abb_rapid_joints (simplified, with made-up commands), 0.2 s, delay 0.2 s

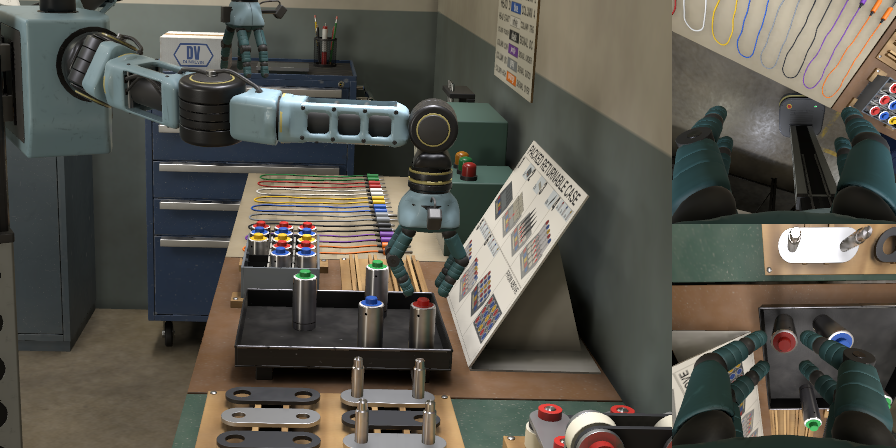R joints 63 78 -60 49 -96 90 -6, 397 -680 141, 0 0 -100, -90 43 0, 32, tips 19 -24 131, 19 24 131, -19 25 131, -19 -24 131. L joints 124 42 -104 96 -64 97 -37, 465 172 337, 0 0 -100, 0 -100 0, 112, tips 19 66 131, 19 -66 131, -19 -66 131, -19 66 131. Torso joints 703. Base. Camera -364 -1911 603, 43 86 -26, 90 -44 3
T_ROB_R: MoveAbsJ [63.5,78.2,-59.8,48.7,-96.5,89.6,-5.6], v10, fine, tool0;
T_ROB_R: g_MoveTo 32.2;
T_ROB_R: Set_thumb [18.8,-24.4,130.8];
T_ROB_R: Set_index [18.6,24.0,130.8];
T_ROB_R: Set_middle [-18.6,24.5,131.0];
T_ROB_R: Set_ring [-18.6,-24.2,131.0];
T_ROB_L: MoveAbsJ [124.0,41.5,-104.0,95.7,-64.2,96.7,-37.4], v10, fine, tool0;
T_ROB_L: g_MoveTo 111.7;
T_ROB_L: Set_thumb [18.6,66.1,131.0];
T_ROB_L: Set_index [18.6,-66.1,131.1];
T_ROB_L: Set_middle [-18.6,-66.1,131.1];
T_ROB_L: Set_ring [-18.6,66.1,131.0];
Set_torso [703.1];
Set_base [0.0,0.0,0.0];

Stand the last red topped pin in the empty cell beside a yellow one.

T_ROB_R: MoveAbsJ [62.5,78.1,-60.1,48.8,-95.9,88.6,-5.5], v20, fine, tool0;
T_ROB_R: g_MoveTo 29.9;
T_ROB_R: Set_thumb [18.8,-22.4,130.8];
T_ROB_R: Set_index [18.6,21.9,130.8];
T_ROB_R: Set_middle [-18.6,22.0,131.0];
T_ROB_R: Set_ring [-18.6,-21.6,131.1];
Set_base [0.0,-0.2,0.0];
